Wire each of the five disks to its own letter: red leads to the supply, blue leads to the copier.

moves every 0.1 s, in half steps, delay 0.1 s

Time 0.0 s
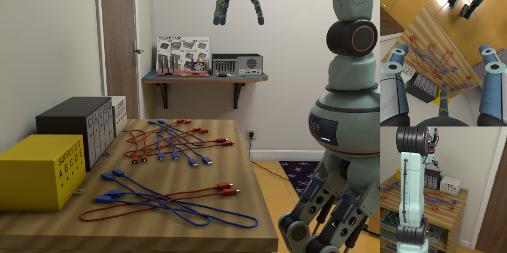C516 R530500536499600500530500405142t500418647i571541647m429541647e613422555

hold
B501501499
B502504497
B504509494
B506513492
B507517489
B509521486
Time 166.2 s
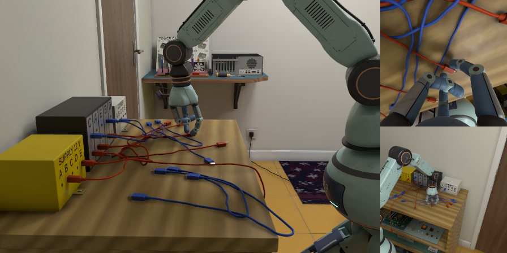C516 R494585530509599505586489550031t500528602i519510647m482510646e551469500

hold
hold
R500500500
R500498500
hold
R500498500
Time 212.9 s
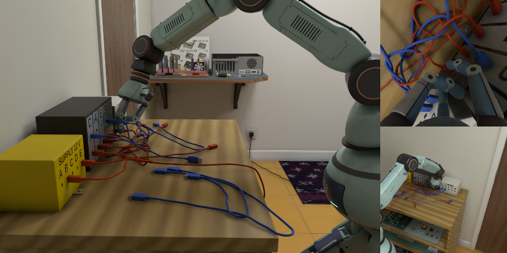C516 R447578515469591474406467496019t500528600i514505645m491503642e539483504

hold
R496500499500498500500
R494500500501496503500
R493502502
R493500502
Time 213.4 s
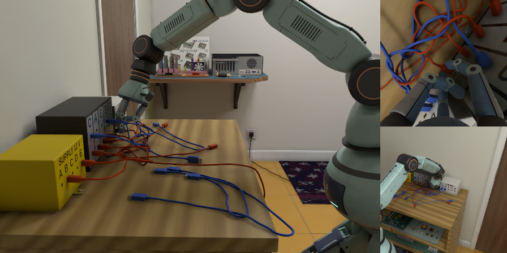C516 R446579515469591473406466495019t500528600i514505645m491503642e539484504

R494500500499500504500
R494500500500500506500
R492500499500500511500
R492502499500500511500
R496502500502500507500
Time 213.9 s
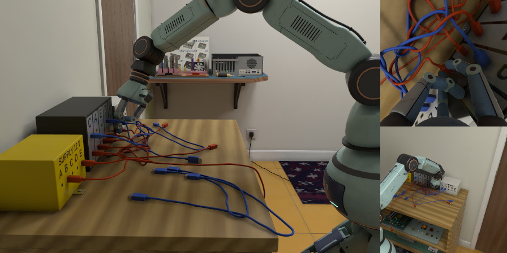C516 R444579515465590473408462494019t500528600i514503644m491501642e539484504

hold
hold
R494500500500500511500
R488500498500500522500
R485500499500500523500
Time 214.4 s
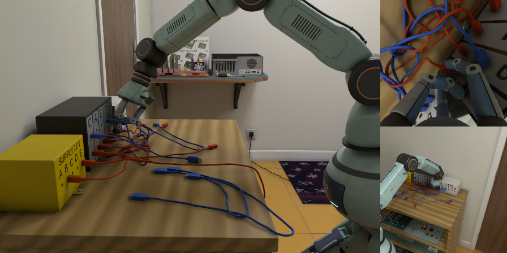C516 R443579515459587474410456494018t500528600i514502644m491500641e540482504

R485500501501500520500
R489500502501500513500
R494500500
R498500499
R504502500
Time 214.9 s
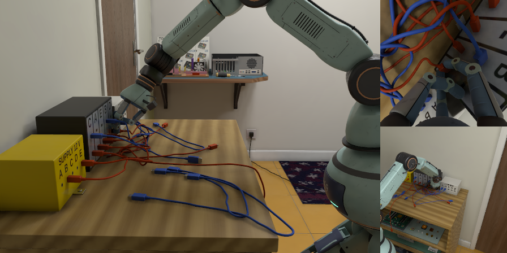C516 R441579515447581474417444493019t500528600i515500643m491497640e541481504

R509502499
R511502498
hold
hold
hold
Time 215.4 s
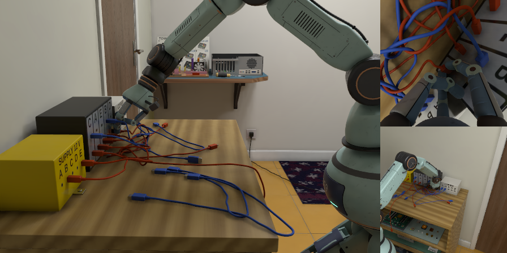C516 R443579515447581474417444494019t500528600i514504645m490502642e542479504

R503496497497500473500
R508492497497500452500
R515494501500500461500
R521498502
R519498501500500496500
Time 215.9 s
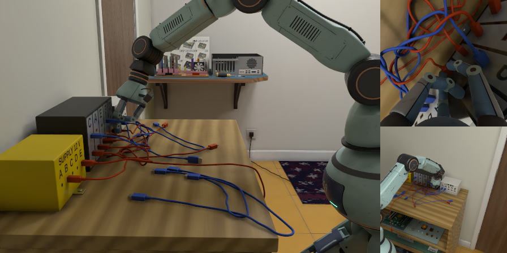C516 R445579514468591473406465494020t500528600i513507645m490504643e538484504

hold
hold
R498502499
hold
hold
R497500501501500503500
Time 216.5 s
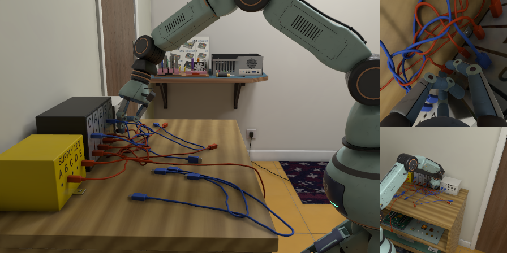C516 R447578514469591473406466494019t500528600i514505645m491503642e539483504

R494500500500500504500
R494500500500500504500
R493502502
R493500502500500504500
R494500500500500506500
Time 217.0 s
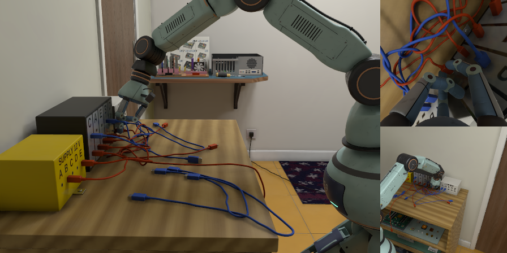C516 R445579515466590473407464494019t500528600i514505645m491503642e539483504

R494500500499500508500
R494502500500500511500
R496502500501500509500
hold
hold
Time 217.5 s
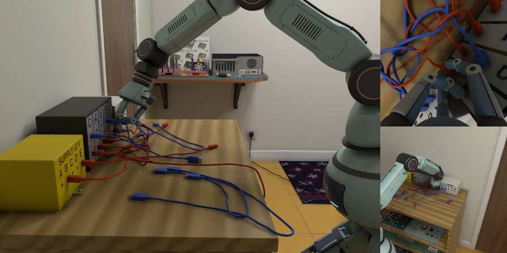C516 R444579515460588473410457494019t500528600i514503644m491500642e540482504

R493500497500500511500
R488500498501500520500
R485500499501500520500
R485500501500500517500
R487500499
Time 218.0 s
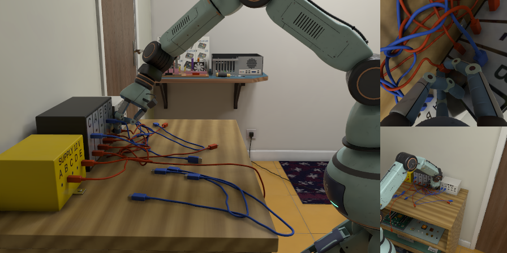C516 R442579515451583474415448493019t500528600i514501644m491498641e541481504

hold
R499500497
R504502500
R509502499
R511502498
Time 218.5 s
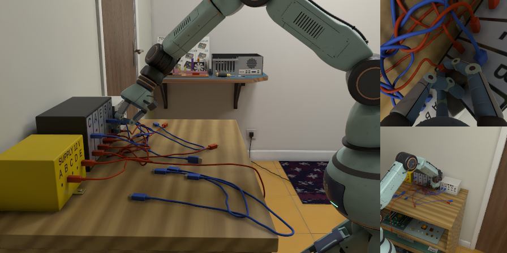C516 R442579515447581474417444493019t500528600i514501644m491499641e541480504

hold
R504500500
hold
hold
R505496498498500476500
R510492497498500454500
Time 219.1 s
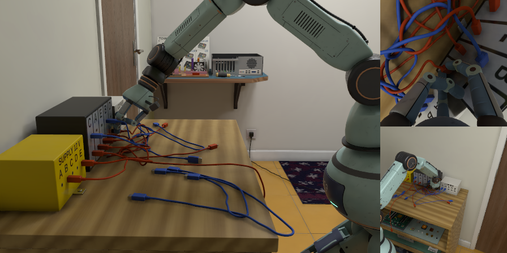C516 R443579515447581474417444493019t500528600i513505645m490502642e542479504

R515494499500500466500
R519498501
R517498500499500497500
hold
hold
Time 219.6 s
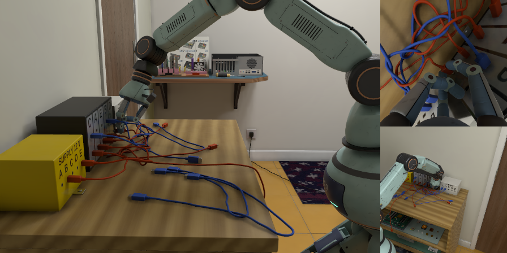C516 R447578514466590473407463494019t500528600i514505645m490503642e540482504

hold
R497500501501500503500
R495502502502500505500
R494502500500500504500
R494500500
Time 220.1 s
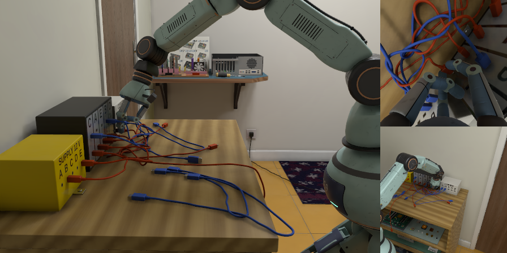C516 R446579515465590474408462494019t500528600i514505645m491502642e540482504

R494500500500500504500
R493500502502500507500
R494500500501500509500
R494502500500500511500
R496502500499500508500
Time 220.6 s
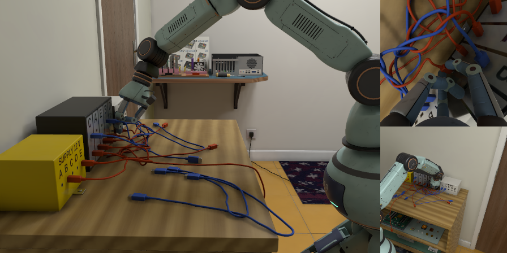C516 R444579515460588474410457493019t500528600i514503644m491501642e540482504

hold
hold
R493500497500500511500
R488500498501500520500
R485500499502500516500
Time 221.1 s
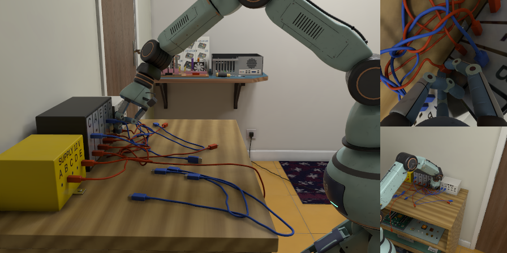C516 R443579515454585474413451494019t500528600i514502644m491499641e541481504

R483500500500500511500
hold
hold
R498500499
R504502500
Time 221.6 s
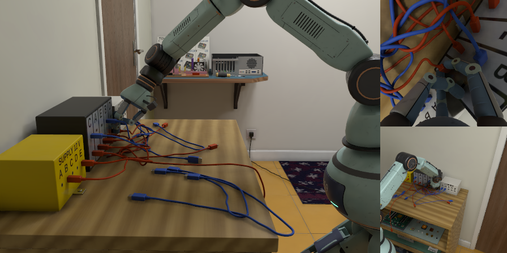C516 R441579515447581474417444493019t500528600i514500643m491497640e541480504

R509502499
R511502498
hold
R504500500
hold
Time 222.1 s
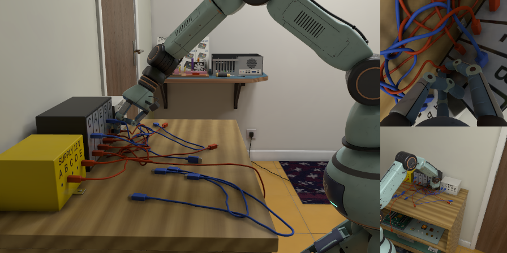C516 R443579515447581474418444494019t500528600i513505645m490502642e542479504

hold
Ri500501499m499503498
Ri507504500m492504499
Ri508505499m492504499
Ri509504498m492504498
Rt500500501i501501501m497503502
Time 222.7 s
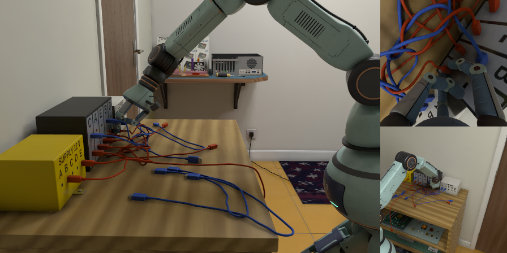C516 R444579515447581474418444493029t500528600i519509644m483505641e542479504

Ri496499502m504501503
Rt500500502i493498502m508499502
Ri495499501m506499502
Ri497500501m502500503
Ri499500501m502500503
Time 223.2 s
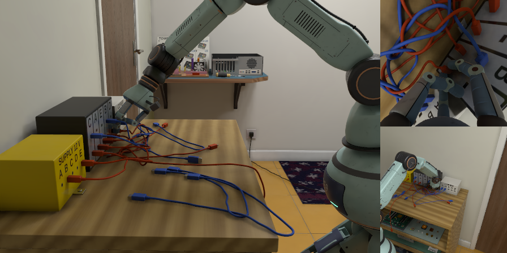C516 R443579515447581474418444493025t500528602i516509646m486507644e542479504

Rm503500502
Rm502501502
R500498500
R504484506m501502500
R508470514500502500500m501502499
R513456516501510498500m499503498
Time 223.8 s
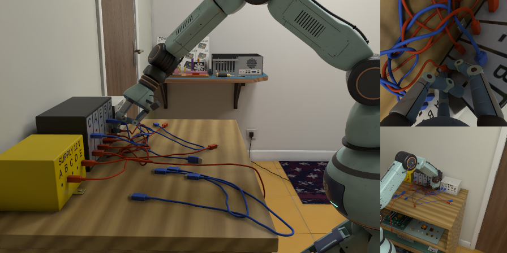C516 R444578515447581474418444493025t500528602i515509647m487508648e543478504

R519448512502522494500m499500498
R525450501502540490500m499499499
R534458489501558487500
R545472483496566488500m500499501
R553488479489566489500
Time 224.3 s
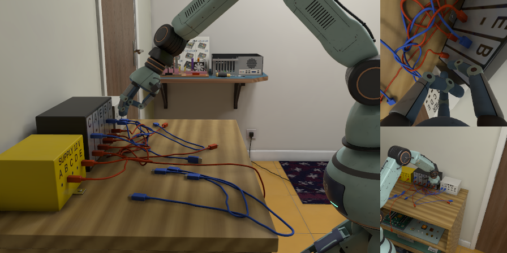C516 R450566517447584490416449518025t500528602i515509647m487508646e552467498

R557496479486566491500
R560500478487568489500
R562500477485570488500
R561500480485568488500
R561502480485568488500
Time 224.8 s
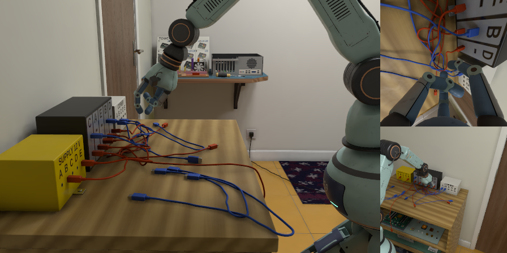C516 R466564512456589511440462571025t500528602i515509647m487508647e563458489

R561502480485570488500
R561500480485570488500
R561502480485568488500
R562502479486568491500
R561502480487570489500
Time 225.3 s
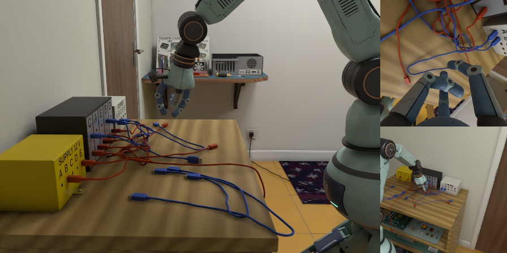C516 R484565507477595520493477597025t500528602i515509647m487508647e568455486

R561500480485568488500
R558500482485566488500
R561502480485568488500
R558502482485566490500
R551500485488556491500
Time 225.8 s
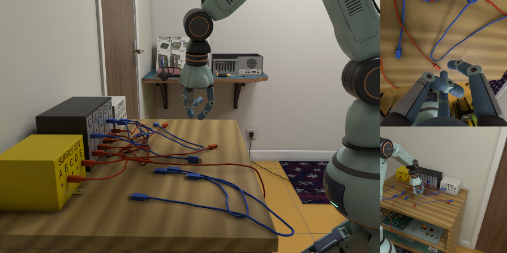C516 R502565501499599515552487584025t500528602i515509647m487508647e572453485

R538500489490542492500
R519500494493524495500
R505500498
hold
R500500500
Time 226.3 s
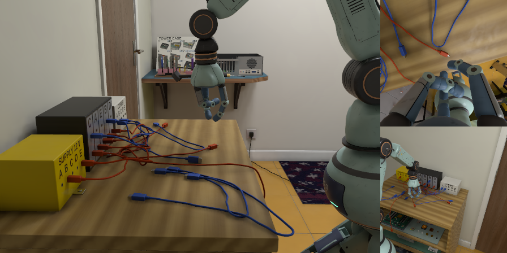C516 R510565498508600507577490564025t500528602i515509647m487508647e575452485

Ri503502500m495503500
hold
hold
Rm498501500
hold
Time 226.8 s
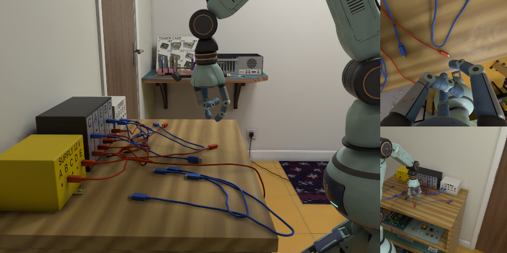C516 R510565498508599507576490564031t500528602i518510647m482511647e575452485

hold
hold
hold
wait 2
R500512500
R498528499500498500500
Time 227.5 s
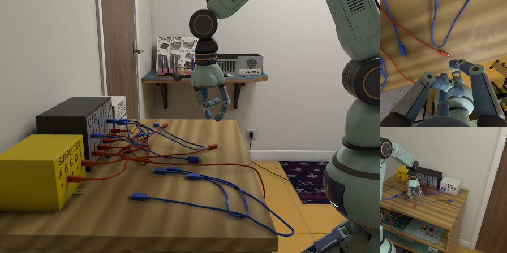C516 R510565498508599507576490564031t500528602i518510647m482511647e575452485

R496546499500496500500
R499560497501496498500
R499564497
R497564497500498500500
R497550497
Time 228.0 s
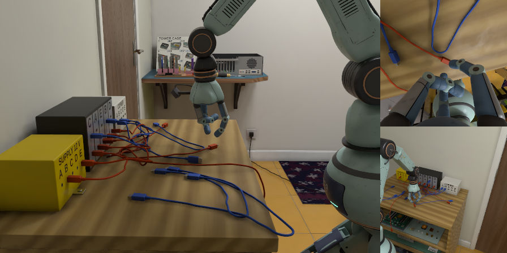C516 R510578498509599507575489566031t500528602i518510647m482511647e566456486

R499534497
R501516498
hold
hold
hold
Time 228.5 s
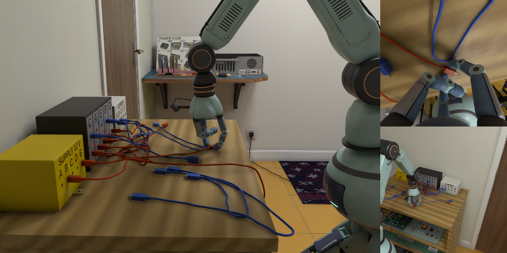C516 R509586497508599507574489566031t500528602i518511647m482511647e561459486

R500502500
hold
R500504500
hold
Rm499500499
hold
R500502500m499499500
R500500500500498500500
